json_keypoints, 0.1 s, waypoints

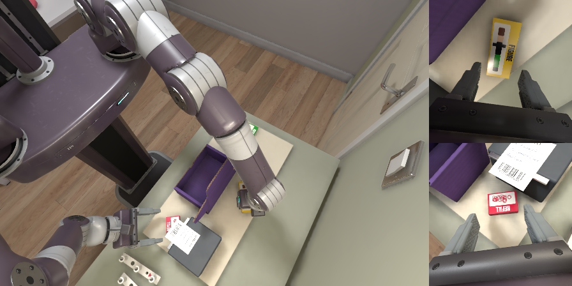R 342 -135 63, 49 50 -72, 70 -71 -1, 75. L 548 87 73, -8 7 -99, 80 60 -2, 63. Base. Camera 548 -83 777, -27 36 -89, 83 56 -3
{"right": {"points": [283.3, -194.4, 149.2, 309.2, -101.1, 63.8, 375.7, -169.0, 62.7]}, "left": {"points": [558.2, 78.3, 192.6, 581.4, 112.1, 72.5, 515.3, 62.0, 74.2]}, "base": [0.0, 0.0, 0.000]}

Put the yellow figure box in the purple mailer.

{"right": {"points": [284.0, -193.7, 148.8, 309.5, -99.8, 64.0, 376.3, -167.4, 62.6]}, "left": {"points": [558.4, 66.5, 192.9, 580.7, 106.1, 74.3, 514.9, 55.4, 74.1]}, "base": [0.1, -0.2, 0.000]}
